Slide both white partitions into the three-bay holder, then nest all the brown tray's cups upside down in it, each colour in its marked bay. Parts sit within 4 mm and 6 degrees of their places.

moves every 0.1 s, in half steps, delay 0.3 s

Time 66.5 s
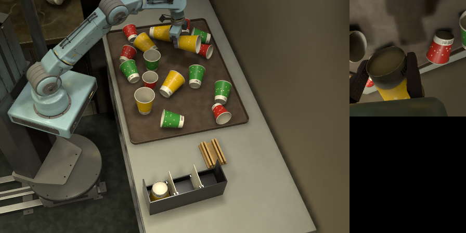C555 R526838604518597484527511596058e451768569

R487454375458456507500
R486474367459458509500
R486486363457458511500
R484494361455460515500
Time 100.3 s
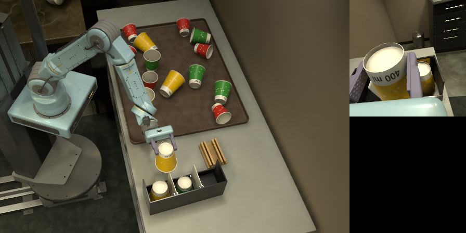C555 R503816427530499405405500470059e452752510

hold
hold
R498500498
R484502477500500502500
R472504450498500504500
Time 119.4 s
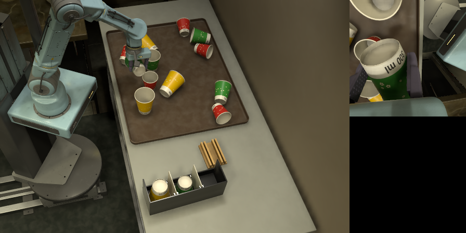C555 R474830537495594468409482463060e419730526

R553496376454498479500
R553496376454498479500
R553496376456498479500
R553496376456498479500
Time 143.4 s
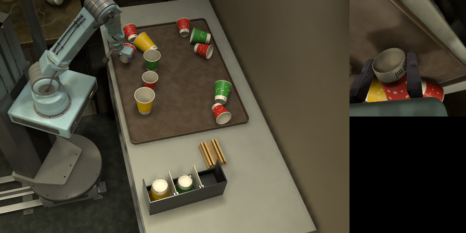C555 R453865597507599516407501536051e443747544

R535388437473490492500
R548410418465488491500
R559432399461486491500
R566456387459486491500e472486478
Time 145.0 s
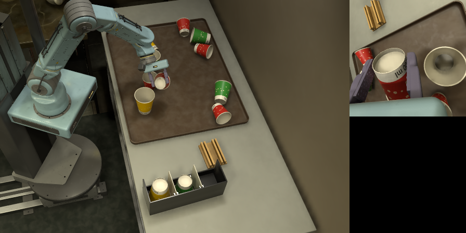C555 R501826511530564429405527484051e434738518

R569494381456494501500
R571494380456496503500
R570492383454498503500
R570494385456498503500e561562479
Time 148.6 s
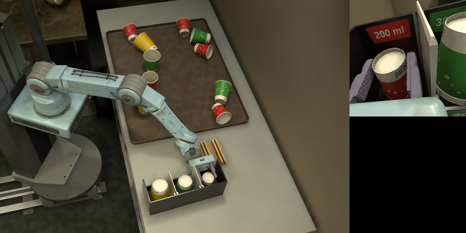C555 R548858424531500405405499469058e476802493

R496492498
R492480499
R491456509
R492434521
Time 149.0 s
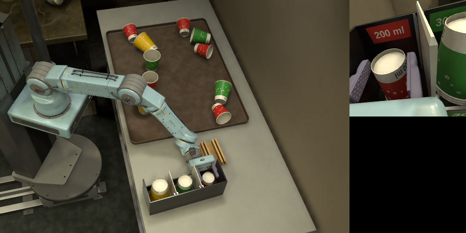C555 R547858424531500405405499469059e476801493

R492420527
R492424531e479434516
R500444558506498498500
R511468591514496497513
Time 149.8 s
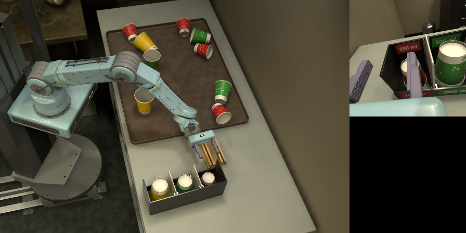C555 R547837446534511407406506466065e469777503

R524524633577498490500e480482473
R522524635580500492500
R522524635582504496500
R522524635582508500500
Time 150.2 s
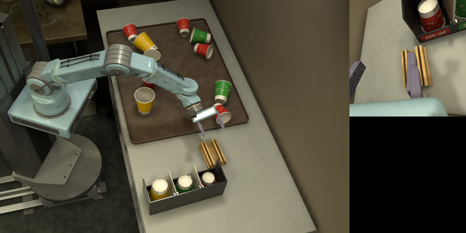C555 R552842474542554427409532472072e464769499

R522524637581510504500e518544469
R520522637579512508500e526558472
R520520631573514513500e531562490
R517518621561512514500e533560506
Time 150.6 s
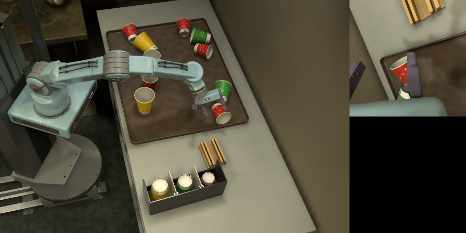C555 R557847503540586468409542500072e465774494

R516514601541508511500e530550520
R511510571521504507500
R505506538
R503504512
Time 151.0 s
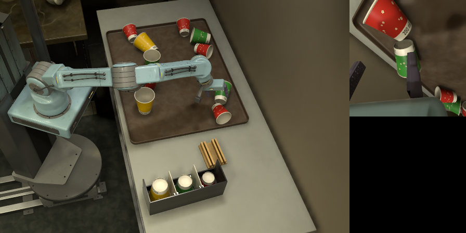C555 R560851529531595505407529523072e471786495

hold
hold
R507522512
R514546523
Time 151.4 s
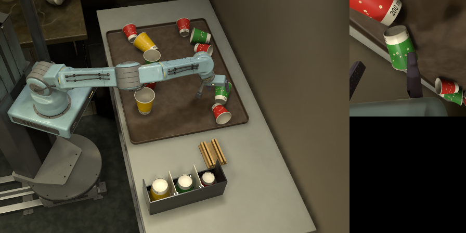C555 R561852534530595508407527525072e473787498

R518566529
R520570525
R521568516
R521558508
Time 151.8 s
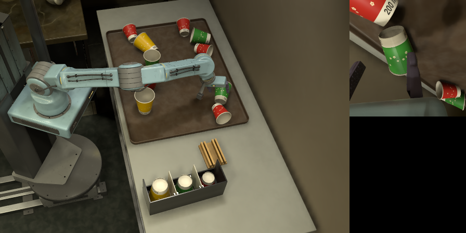C555 R564860538530595508407527525072e476793502

R518542505
R516528503
R508514501
R502504498
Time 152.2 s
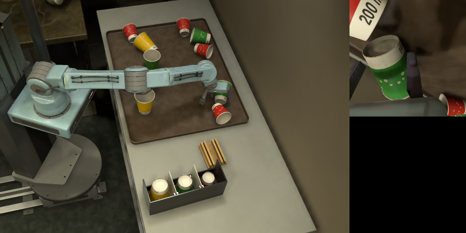C555 R568873541530595508407527525072e480804507

hold
R500500498500500498492
R500500500
hold
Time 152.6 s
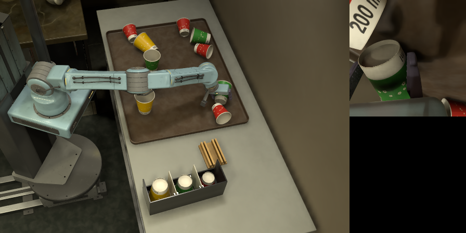C555 R569874541530595508407527525072e480806508

hold
R500500500500500502497
hold
R500500500500500500497
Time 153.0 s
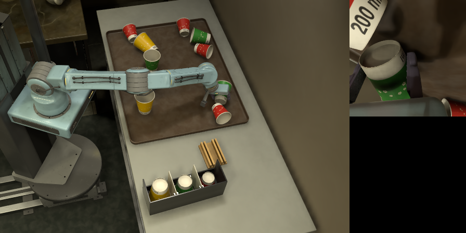C555 R569875541531595508407528525064e480805508

hold
hold
hold
hold
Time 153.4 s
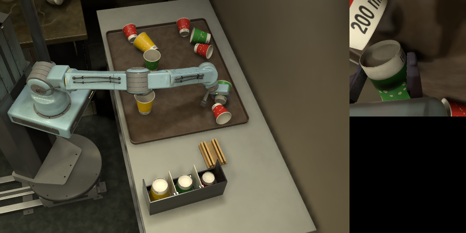C555 R569874541530595508407528525060e480806508

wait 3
R495464490e493482482
R488430473
R475414440490498495500
R462424415475494494500
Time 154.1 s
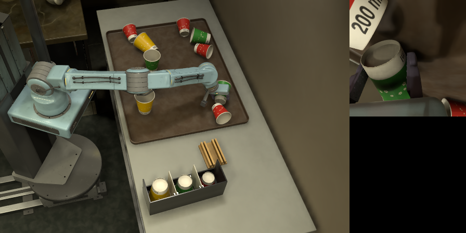C555 R569872540530595508407527525059e480804507

R452436393459492491500
R449448383445490488500e448402474
R449458377437490491500e449410490
R447462374435490493500e452418504
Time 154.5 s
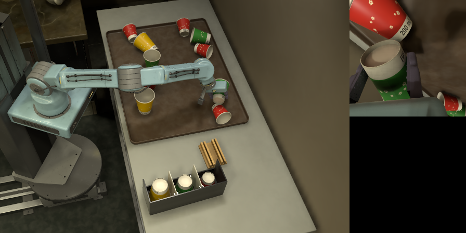C555 R561855523535593493408536516059e471785497

R447462376433492495500e457428513
R445460376434494499500e461440517
R447458378434496503500e469454520
R447458378432498505500e478464522
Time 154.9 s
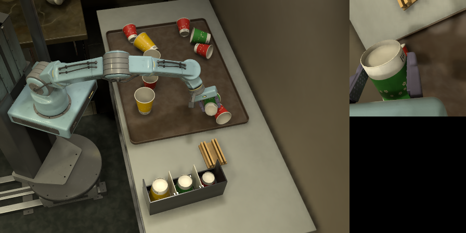C555 R549846496542578454410543490059e461767496

R445458378432500505500e486474521
R445458380434502507500e493486519
R445458380435506511500e501498516
R445458384437508511500e509506511
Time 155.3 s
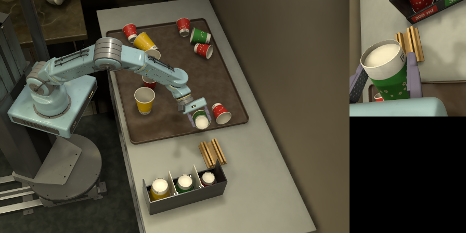C555 R537837470541549423409530470059e455758500

R446458388443510510500e510510501
R448462394453510510500
R455470411468508506500
R467478434484504503500
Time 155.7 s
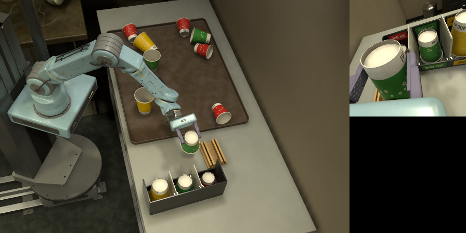C555 R525827444534512407406508466059e456758501

R481488465
hold
hold
hold
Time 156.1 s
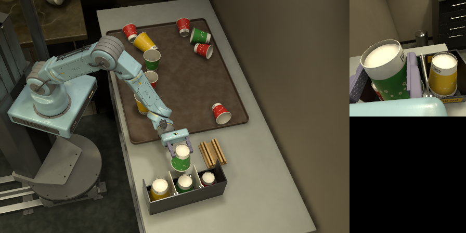C555 R517822430531499405405500469059e455759498

hold
R510502475
R520504450
R521512434
R522522440500500502500
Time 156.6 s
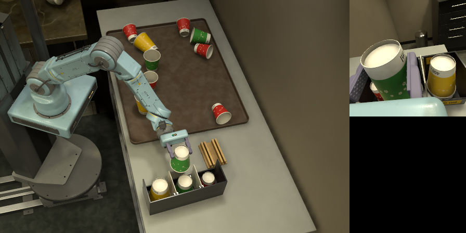C555 R518822430531499405405500469059e456759497

R513548461e520544466
R505570486e526550476
R502578498e531552486
R500576500e531554492
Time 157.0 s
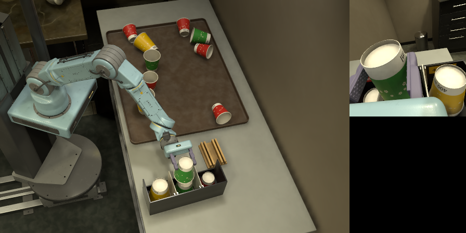C555 R522826417530499405405499470059e459767490

R500570500e527552492
R500562502
R500546500
R500534500
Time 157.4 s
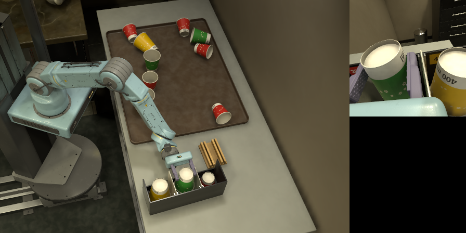C555 R522843416530500405405499470059e465779487

R500518500e511516507
hold
hold
hold
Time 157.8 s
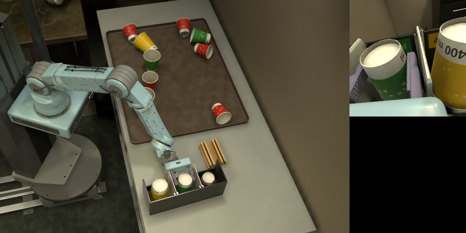C555 R522852416530499405405499470061e468784487

R500498500500500500503
hold
hold
R498492500
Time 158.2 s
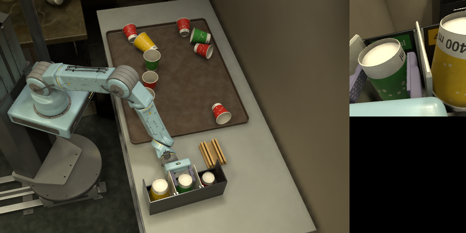C555 R523852416531499405405499469062e468784488

R496478502
R493446513
R488420531
R482422559502500500500
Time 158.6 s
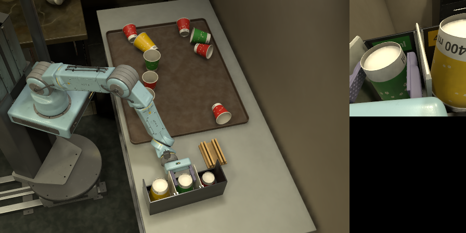C555 R522850416531499405405499469064e468782488

R474448582504500502500
R470474607508500503500e472440552
R463494619514500503500e471446548
R461504623522498504500
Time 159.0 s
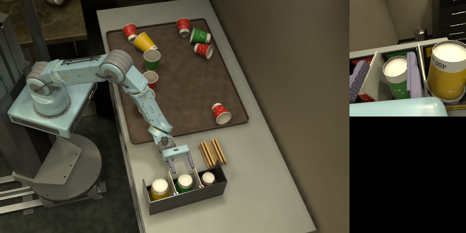C555 R518835428531501405405499469064e462767497

R461506627529496508500
R461508627533496510500
R463508625535498509500
R463508629537498509500
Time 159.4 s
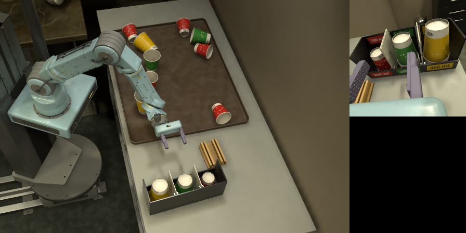C555 R510835455533517407406501467064e454755507

R461508629537498509500e457462521
R461508627535496509500e461466517
R461508629535496509500e463470519
R462508633537498509500
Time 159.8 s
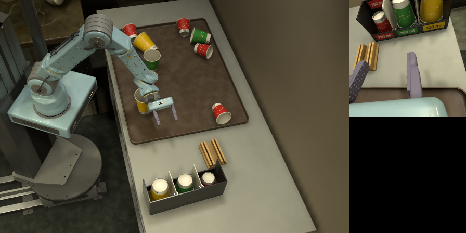C555 R502836482533542416406503465064e444745514

R461508629537498511500
R460506631537498511500
R460506633537498509500
R462506633537498509500
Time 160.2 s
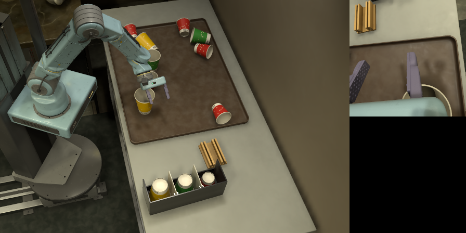C555 R494838510532565431407506464064e437740519

R462506633537498511500
R462506633537498511500e503502508
R460504635537498511500e511506507
R460504635537498511500e515510511
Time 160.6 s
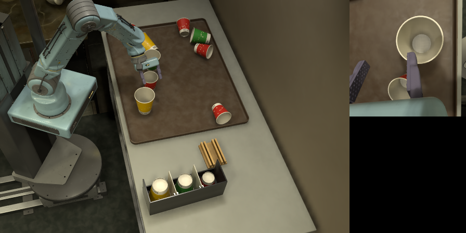C555 R486839538528582451407510464064e433737523

R460504635537498511500e521514514
R460504633535498511500
R462502633535498511500
R460504635537498511500
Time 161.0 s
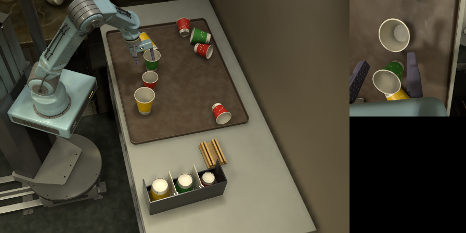C555 R477840567522594475407512465064e436739525

R460508633537498511500
R460516633535498511500
R462526631531498512500e550548546
R463536623525498508500e547552561
